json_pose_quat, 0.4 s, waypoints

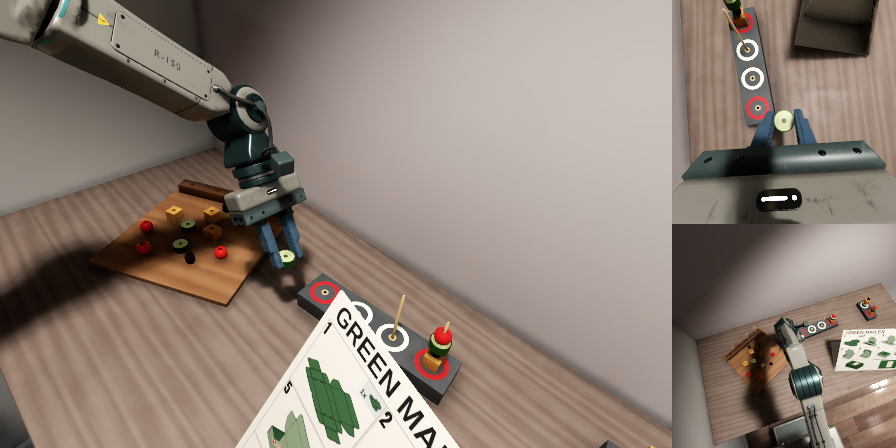R 655 -138 137, -2 -50 -87, -100 4 0, 28. Base. Camera 363 -480 547, 61 51 -61, 68 -72 8
{"arm": {"position": [0.655, -0.138, 0.137], "rotation": [0.187, 0.670, -0.696, 0.178], "gripper": 0.028}, "base": [0.000, 0.000, 0.000]}

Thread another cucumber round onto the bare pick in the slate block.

{"arm": {"position": [0.724, -0.281, 0.168], "rotation": [0.174, 0.709, -0.657, 0.189], "gripper": 0.024}}
